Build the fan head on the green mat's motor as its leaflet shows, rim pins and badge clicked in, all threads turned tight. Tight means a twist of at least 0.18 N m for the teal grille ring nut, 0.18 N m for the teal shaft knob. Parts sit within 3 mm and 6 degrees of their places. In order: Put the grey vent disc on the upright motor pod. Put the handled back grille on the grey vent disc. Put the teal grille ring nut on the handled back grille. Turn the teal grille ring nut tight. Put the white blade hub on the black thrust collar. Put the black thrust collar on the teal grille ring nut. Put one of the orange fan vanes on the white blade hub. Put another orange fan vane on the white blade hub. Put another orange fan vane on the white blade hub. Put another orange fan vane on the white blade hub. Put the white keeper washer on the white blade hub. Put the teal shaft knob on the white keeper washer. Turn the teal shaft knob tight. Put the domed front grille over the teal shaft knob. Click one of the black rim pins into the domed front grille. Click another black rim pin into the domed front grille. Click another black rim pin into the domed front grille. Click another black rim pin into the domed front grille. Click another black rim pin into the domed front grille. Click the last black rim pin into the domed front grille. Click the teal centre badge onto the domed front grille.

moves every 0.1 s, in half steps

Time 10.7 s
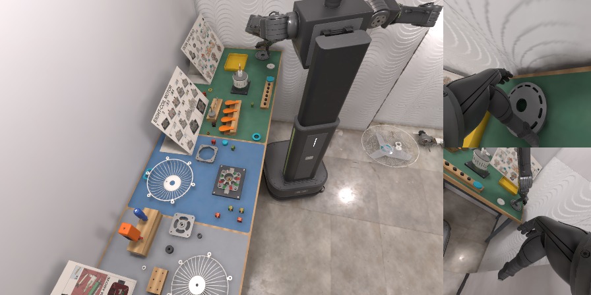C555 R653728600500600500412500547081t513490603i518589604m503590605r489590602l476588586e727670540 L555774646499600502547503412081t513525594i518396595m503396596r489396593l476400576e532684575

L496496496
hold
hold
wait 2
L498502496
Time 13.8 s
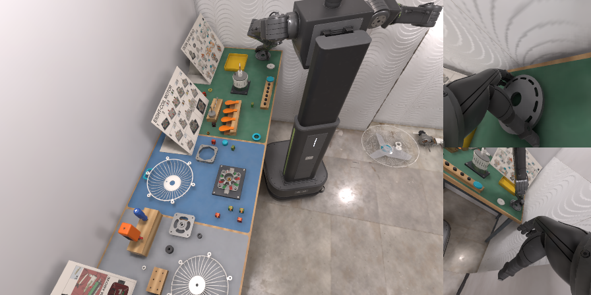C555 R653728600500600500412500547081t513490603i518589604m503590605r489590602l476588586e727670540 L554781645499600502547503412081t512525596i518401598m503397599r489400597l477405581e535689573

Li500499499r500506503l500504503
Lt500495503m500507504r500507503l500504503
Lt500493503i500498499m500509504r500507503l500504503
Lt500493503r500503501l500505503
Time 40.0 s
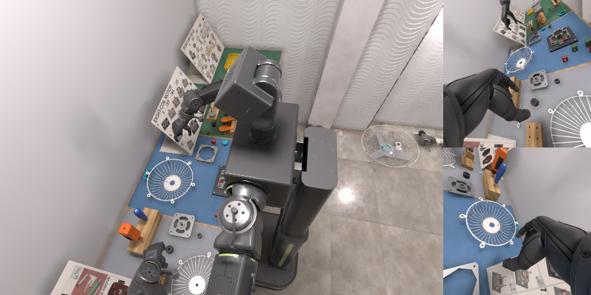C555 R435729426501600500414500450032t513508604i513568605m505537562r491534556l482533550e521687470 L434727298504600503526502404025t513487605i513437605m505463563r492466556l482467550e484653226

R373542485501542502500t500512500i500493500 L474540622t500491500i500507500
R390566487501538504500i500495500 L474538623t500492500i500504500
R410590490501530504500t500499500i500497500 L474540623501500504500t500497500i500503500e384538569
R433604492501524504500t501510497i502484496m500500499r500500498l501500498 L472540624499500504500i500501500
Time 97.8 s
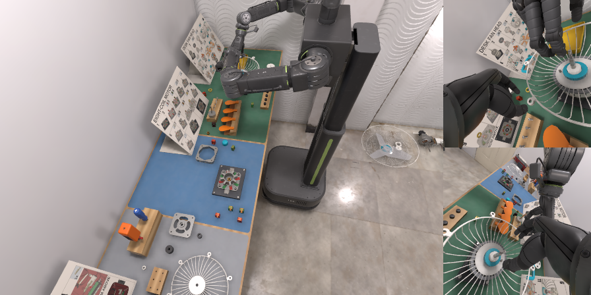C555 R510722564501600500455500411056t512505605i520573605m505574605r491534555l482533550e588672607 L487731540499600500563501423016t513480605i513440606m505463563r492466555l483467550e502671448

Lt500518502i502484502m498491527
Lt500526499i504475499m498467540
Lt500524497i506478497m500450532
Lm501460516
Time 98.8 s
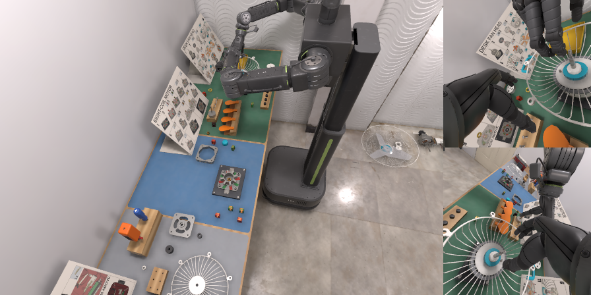C555 R510722564501600500455500411056t512505605i520573605m505574605r491534555l482533550e588672607 L487731540499600500563501423081t512510603i519411604m505411605r492466555l483467550e502671448

L502498479500504500500t500493501i500506501m500502500
L502496458500510500500t500487501i500512501m500508500
L499496425500520500500t500485501i500515501m500511500e486484425
L497494401500528500500t500487500i501513500m500511500e485474402
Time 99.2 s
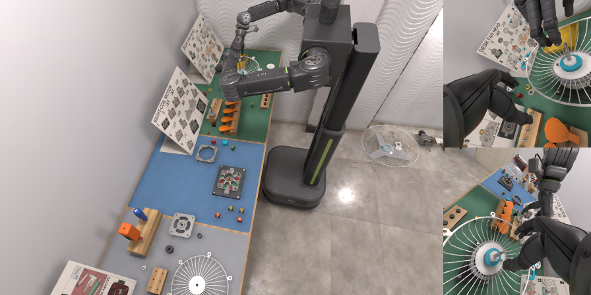C555 R510722564500600499455500411056t512505605i520573605m505574605r491534555l482533550e588672607 L487731533499600500557501418063t513497605i519424605m505419605r492466555l483467550e501670441

L496494382500534500500t500488500i501512500m500512500e490470384
L496492374500536500500t500487500i500512500m500512500e498466375
Re496494501 L496492370500536500500t500492500i500505500m500512500e507464377
L496492368499536498500t500495500i500505500m500510500e514458381
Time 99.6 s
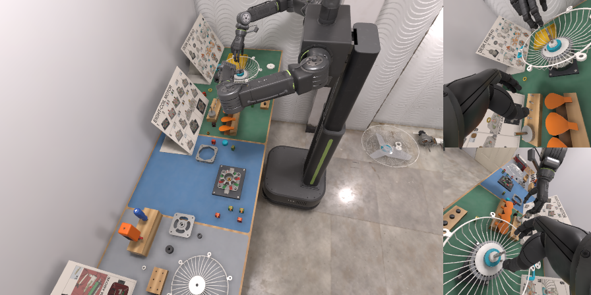C555 R510722564500600500455500411056t512505605i520573605m505574605r491534555l482533550e588672608 L486730512499600501539501408038t513485605i520436605m505433606r492466555l483467550e500665421

L496492368499538498500t500498500i500503500m500505500
L496492368499538498500i500502500m500501500
L495492366500538500500t501489498i499506499m500504498r500500499l500500498
L496492368500536500500t500497500i500502500m500502500r499500500l500500499
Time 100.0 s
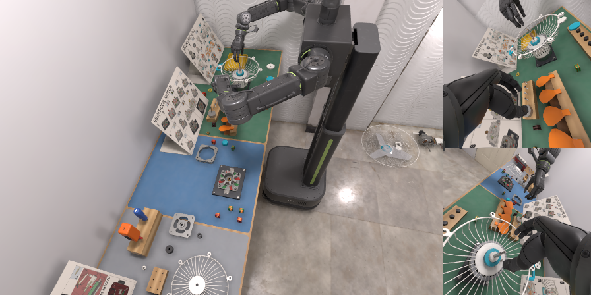C555 R510722564501600499455500411056t512505605i520573605m505574605r491534555l482533550e588671608 L485729490499600501518501402028t513479604i520440605m505438605r492466555l482467550e505658401

L496492368499536498500t500501500i500499500
L496492368499538498500i500497501r500500501l500500501
L496494368499538498500i500498500
L496494370500538500500
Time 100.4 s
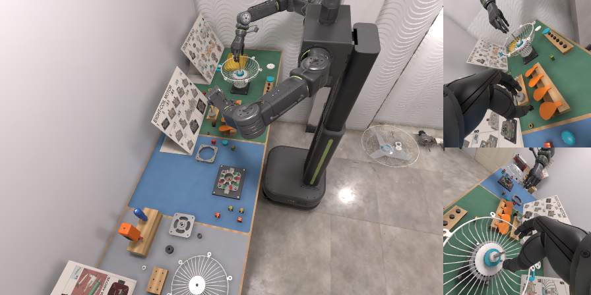C555 R510722564501600500455500411056t512505605i520573605m505574605r491534555l482533550e588671608 L484728467499600501497501400032t513483604i520438605m505439605r492466556l482467550e514658385

L498494375500536500500e550498443
L497492386499534498500
L498494411499526498500
L499496435499518498500
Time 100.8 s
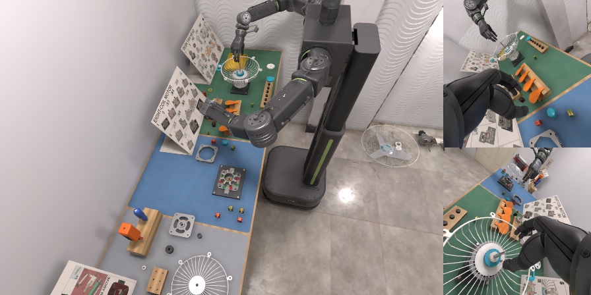C555 R510722564501600500455500411056t512505605i520573605m505574605r491534555l482533550e588671608 L484727449500600501479501402032t513483604i520438605m505439605r492466556l482467550e523658376

L499498463
L501498483500506500500
hold
hold
hold
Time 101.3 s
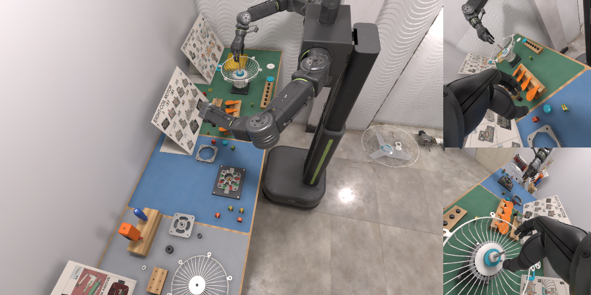C555 R510722564501600500455500411056t512505605i520573605m505574605r491534555l482533550e588671608 L483727446500600501476501403032t513483604i520438605m505439605r492466556l482467550e524658375

hold
hold
L502498501
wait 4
B506497500
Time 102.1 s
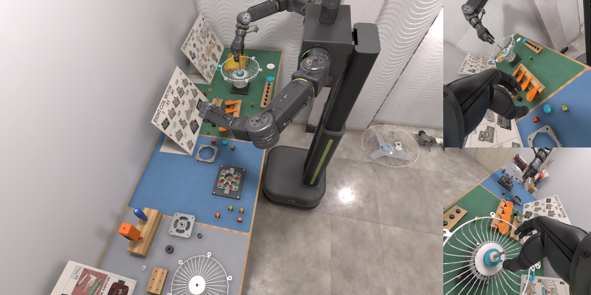C555 R510722564501600500455500411056t512505605i520573605m505574605r491534555l482533550e588671608 L483727446500600501475501403032t513483604i520438605m505439605r492466556l482467550e524658375

L502500499 B516493501
B527488501
B536484501
L494502508 B544480501
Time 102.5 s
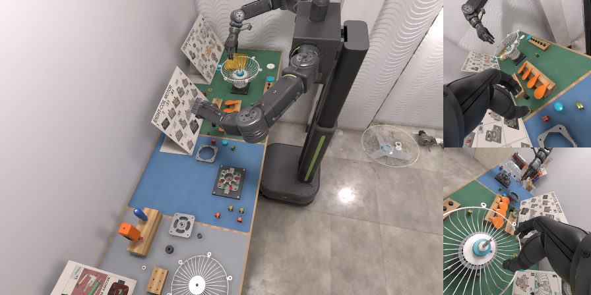C555 R499722572500600500455500411056t512505605i520573605m505574605r491534555l482533550e578671615 L473727454500600502476501403032t513483604i520438605m505439605r492466556l482467550e515658382

B548478502
R502500501 B550478502
B549478502
B545480501
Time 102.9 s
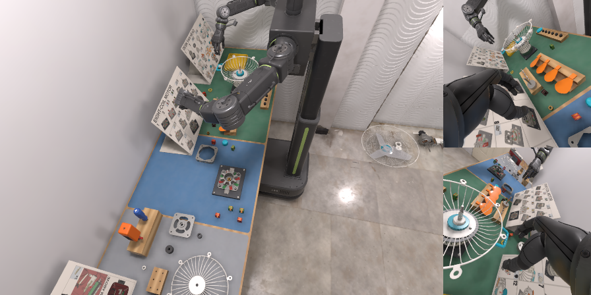C555 R479723586501600500456500410056t512505605i520573605m505574605r491534555l482533550e560671629 L454727469500600501476501403032t513483604i520438605m505439605r492466556l482467550e498658396

B539483501
B530486501
B520491501
B509496500
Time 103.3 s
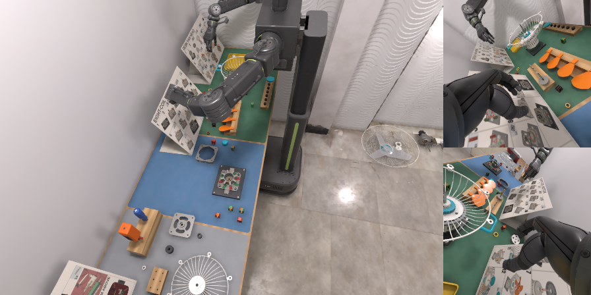C555 R469723594501600499456500410056t512505605i520573605m505574605r491534555l482533550e548671638 L444727477500600501477501403032t513483604i520438605m505439605r492466556l482467550e487658404

hold
hold
hold
hold
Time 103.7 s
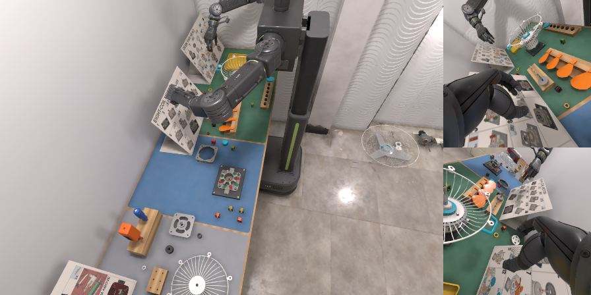C555 R470722593500600500456500410056t512505605i520573605m505574605r491534555l482533550e548671639 L445727476500600502476501403032t513483604i520438605m505439605r492466556l482467550e486658405

hold
hold
hold
hold
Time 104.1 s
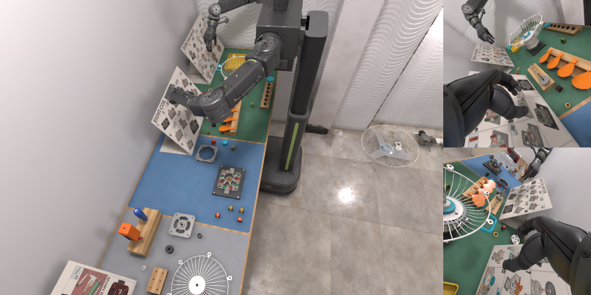C555 R469722594501600500456500410056t512505605i520573605m505574605r491534555l482533550e547671638 L444727476500600501476501403032t513483604i520438605m505439605r492466556l482467550e486658405

R498498480500506500500t500495500i500505500m500505500
R488500460500514500500t500492500i500508500m500508500
R478500429500526500500
R472502408500536500500
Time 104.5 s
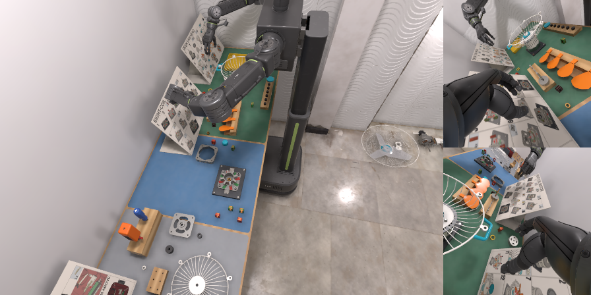C555 R467723586501600500447500415071t512498605i520581605m505581605r491534555l482533550e545672638 L444727476500600501477501403032t513483604i520438605m505439605r492466556l482467550e486658405

R465508400501542502500
R460514403499546502500
R454526420499546502500
R450536435499546502500
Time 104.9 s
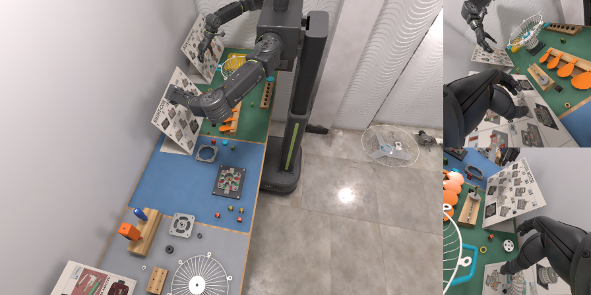C555 R461725572501600500429500429072t512497604i520581605m505582605r491534555l482533550e536678633 L445727476500600501477501403032t513483604i520438605m505439605r492466556l482467550e486658405

R447546455499548502500
R445554468501548502500
R444562479501548502500
R442568487501548504500
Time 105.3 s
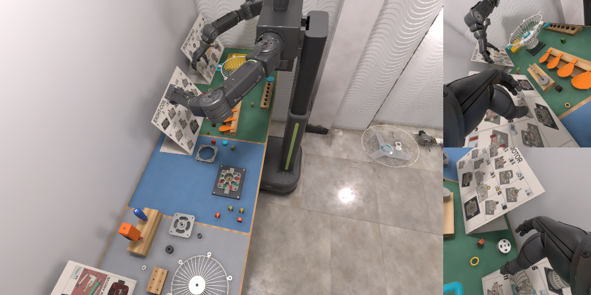C555 R450735565501600499411500454072t512497604i520581605m505582605r491534555l482533550e529687626 L444727476500600501476501403032t513483604i520438605m505439605r492466556l482467550e486658405

R440570494501548504500
R441572496501548502500
R441572498502548501500
R441574498502548501500
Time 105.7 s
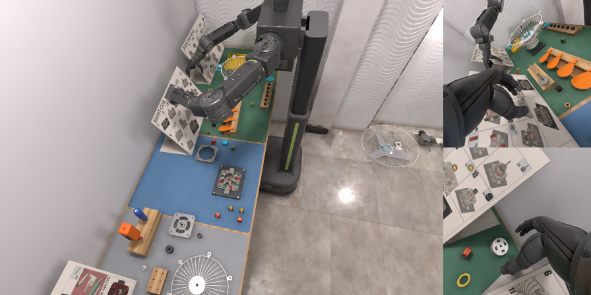C555 R440746564500600499403500478072t512497605i520581605m505582605r491534555l482533550e523696616 L444727476500600501477501403032t513483604i520438605m505439605r492466556l482467550e486658405

R443578498502546501500e464540427
R448582498501542502500e466536425
R462586498501532502500e474532432
R477588500502520501500
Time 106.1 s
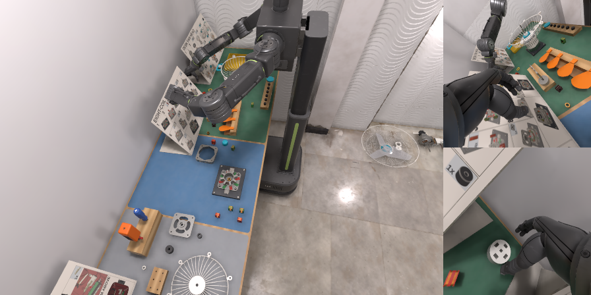C555 R430761563500600499400500504072t512497605i520581605m505582605r491534555l482533550e518702604 L444727476500600501477501403032t513483604i520438605m505439605r492466556l482467550e486658405

R490576503502510501500
R499560504
R504536505
R505518503
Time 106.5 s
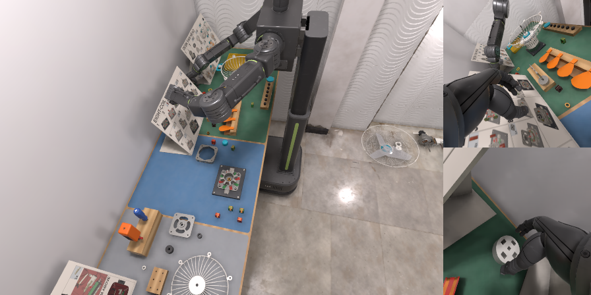C555 R429771563499600500400499506072t512497605i520581605m505582605r491534555l482533550e517705597 L444727476500600501477501403032t513483604i520438605m505439605r492466556l482467550e486658405

hold
hold
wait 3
R503498503
R504498505
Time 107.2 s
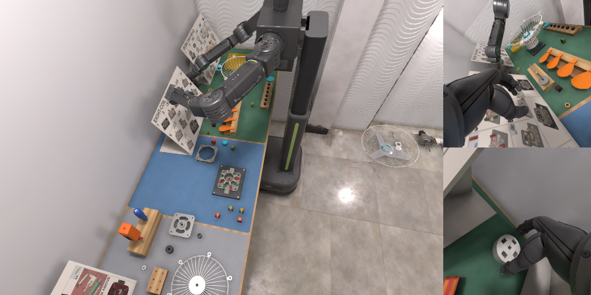C555 R429771564499600500400499506072t512497605i520581605m505582605r491534555l482533550e517706597 L444727476500600501477501403032t513483604i520438605m505439605r492466556l482467550e486658405

hold
hold
hold
R501508502
R500518500
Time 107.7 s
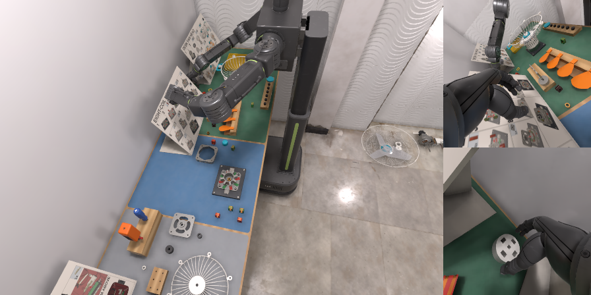C555 R429771564499600500400499506072t512497605i520581605m505582605r491534555l482533550e517706597 L444727476500600501477501403032t513483604i520438605m505439605r492466556l482467550e486658405

R502522499
R502522499
R502518501
R502516501
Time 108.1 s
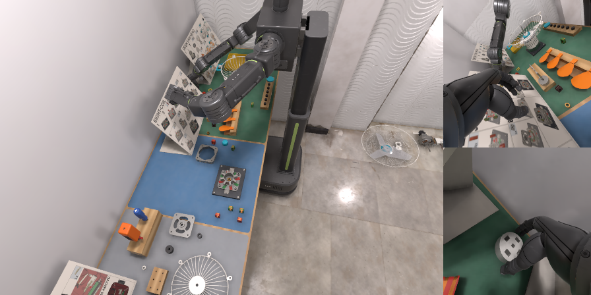C555 R429775564499600500400499506072t512497605i520581605m505582605r491534555l482533550e517707595 L444727476500600501477501403032t513483604i520438605m505439605r492466556l482467550e486658405

hold
hold
hold
hold
Rt501505500i500495500m500495500
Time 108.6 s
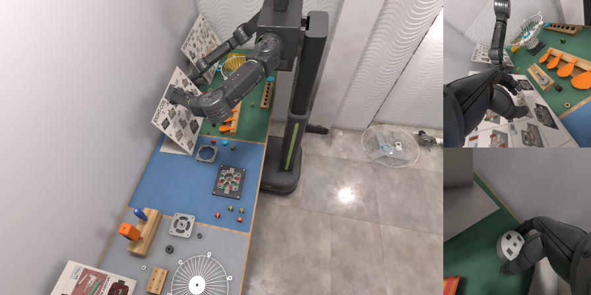C555 R429777564499600500400499506072t512497605i520581605m505582605r491534555l482533550e517707594 L444727476500600501477501403032t513483604i520438605m505439605r492466556l482467550e486658405

hold
Rm500495500
Rt500504500i500496500m500495500
Rt500505500i500495500m500495500
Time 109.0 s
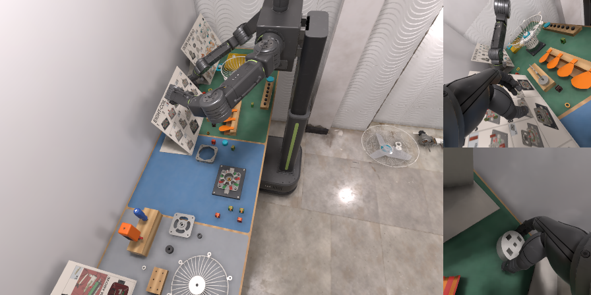C555 R429777564499600500400499506060t513503605i520575605m505575605r491534555l482533550e517707594 L444727476500600501477501403032t513483604i520438605m505439605r492466556l482467550e486658405

Rm500495500
Rt500504500i500495500m500495500
Rt500501500i500499500m500499500
Rt500508500i500497500m500497499r500500499l501500499
Rt501516499i499494500m500494499r500500497l501500498
Rt501521499i499491500m500492499
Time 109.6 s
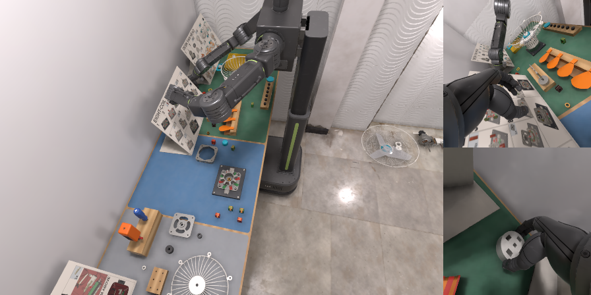C555 R429777564499600500400499506054t513506604i520573605m505572605r491534554l482533549e517707594 L444727476500600501477501403032t513483604i520438605m505439605r492466556l482467550e486658405

Rt501519499l501500498
Rt501519498i499489499m500490498r500500498l501500498
Rr500500498
Rr500500498l500500498
Rr500500498l500500498
hold
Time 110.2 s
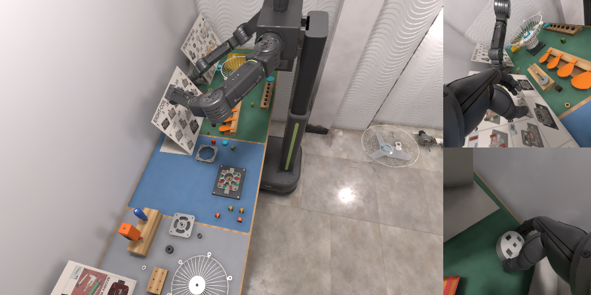C555 R429777564499600500400499506053t513506605i520572605m505571605r492534550l482533546e517707594 L444727476500600501477501403032t513483604i520438605m505439605r492466556l482467550e486658405

Rt501520498m500491499r500501498l500500498
R502496501
R502480501
R502460501
R502434501r500501499l500501499
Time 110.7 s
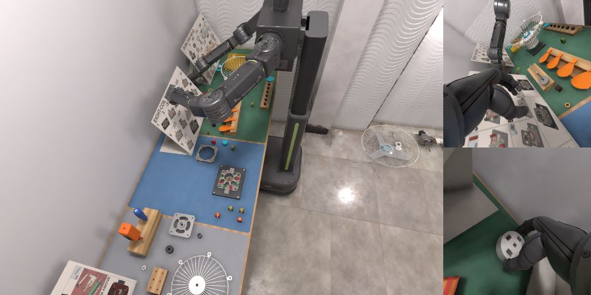C555 R429774564499600500400499506053t513506605i520572605m505571605r492534549l482533544e517706596 L444727476500600501477501403032t513483604i520438605m505439605r492466556l482467550e486658405

R502414501
R502400501e495470539
R504394499e493466540
R508390500t500520498r500501499l500501500
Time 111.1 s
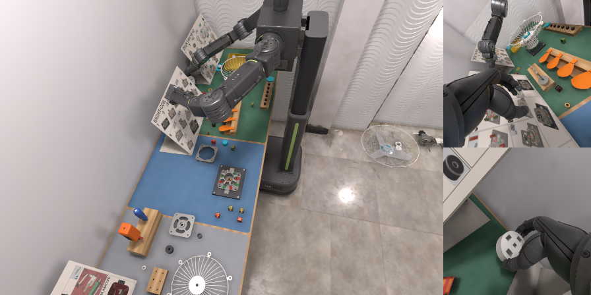C555 R429759564499600500400499506053t513506605i520572605m505571605r492535548l482534543e517702602 L444727476500600501477501403032t513483604i520438605m505439605r492466556l482467550e486658405

R514390498500500500500
R535390492
R557392488
R572398483e516474541
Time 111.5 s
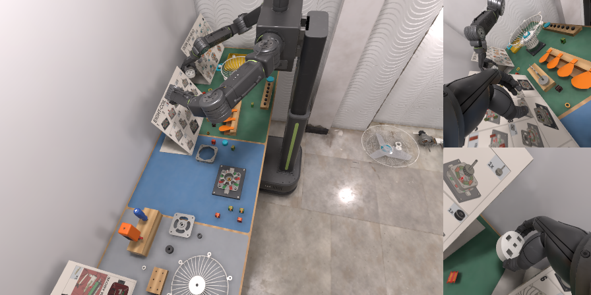C555 R434740563498600500400498507053t512506605i520572605m505571605r492536547l482535543e518698609 L444727476500600501476501403032t513483604i520438605m505439605r492466556l482467550e486658405

R576408482e507458546
R565428486e498450542
R549450488e493452535
R529472494e493468521
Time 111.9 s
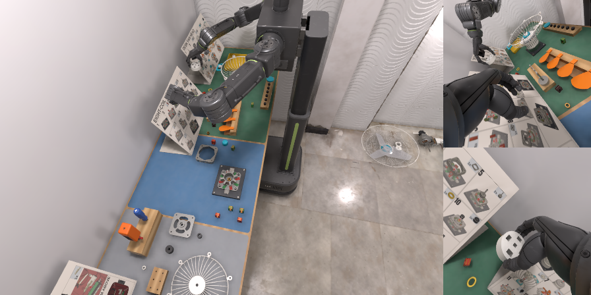C555 R445727560498600501400498507053t512506605i520572605m505571605r492536547l482535543e519691616 L445727476500600501477501403032t513483604i520438605m505439605r492466556l482467550e486658405

hold
hold
hold
Rt502520498
hold
